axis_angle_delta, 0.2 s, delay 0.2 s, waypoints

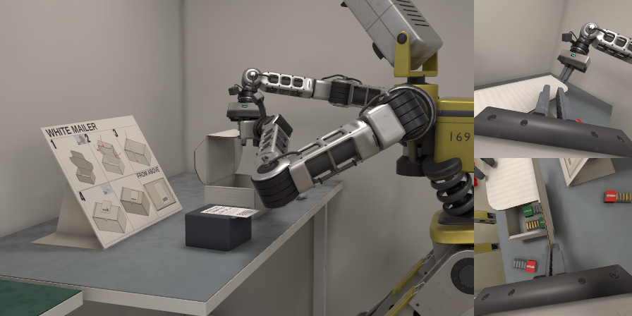R 566 -209 934, 0 44 -90, 100 0 0, 2. L 494 -62 986, 65 -76 -8, -76 -65 0, 14. Base. Camera -100 1567 1143, 36 -92 -14, -93 -36 -1

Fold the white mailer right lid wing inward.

right position: 0.0 0.1 0.0; rotation: 0.07 -0.09 0.99 1.5; gripper: 0.0
left position: -3.2 3.4 0.3; rotation: 0.52 0.72 0.46 0.9; gripper: 1.4
base: 0.1 0.0 0.0
